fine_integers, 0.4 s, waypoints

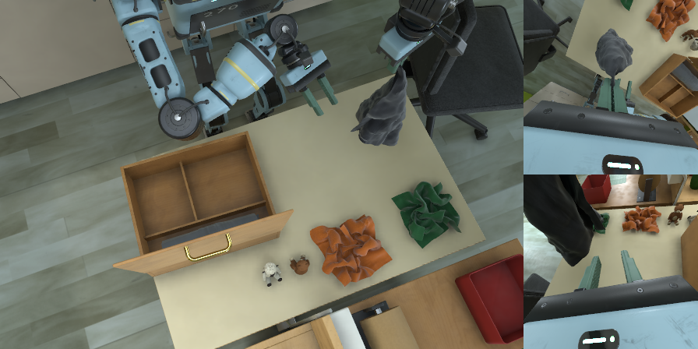R 446 104 997, 80 29 -52, 34 -94 0, 37. L 499 204 1199, 0 1 -100, 34 -94 -1, 2. Base. Camera 902 -242 2017, -31 13 -94, 35 94 1
44594,10438,99692,-25653,-4425,-14328,3720,49890,20437,119865,-30834,-5398,-63,201,0,0,0

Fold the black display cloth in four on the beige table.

44598,10430,99693,-25652,-4427,-14327,3720,49903,20456,119864,-30832,-5406,-63,0,9,-2,0
